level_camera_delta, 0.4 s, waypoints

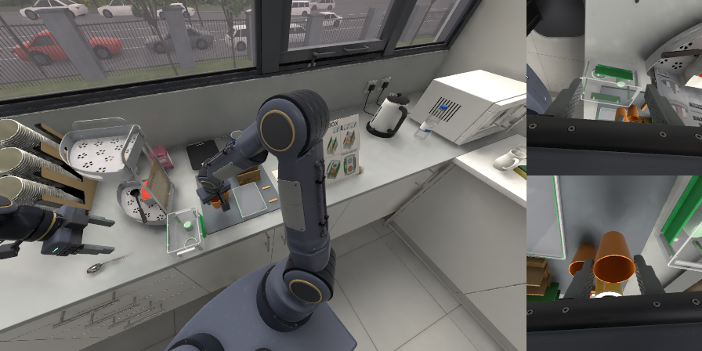R -192 594 399, -20 95 25, -78 0 -62, 50. L -449 502 205, 37 91 20, -48 0 88, 80. Base. Head -35 49. Camera 696, 0 75 66, 100 0 0

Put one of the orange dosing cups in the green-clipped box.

R469453446500506500497 L500500500 B500500500
